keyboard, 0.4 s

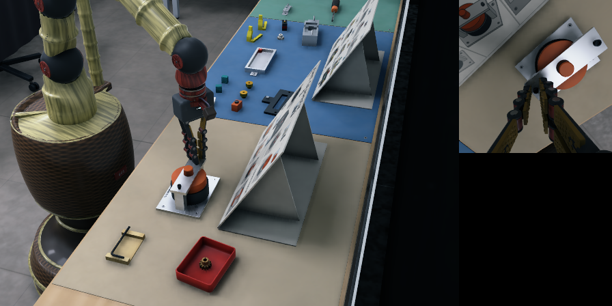R -100 841 1122, 0 100 1, -83 1 -56, 14. Base. Camera 933, -1 60 80, 100 2 0

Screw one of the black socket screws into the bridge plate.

> e2 x6
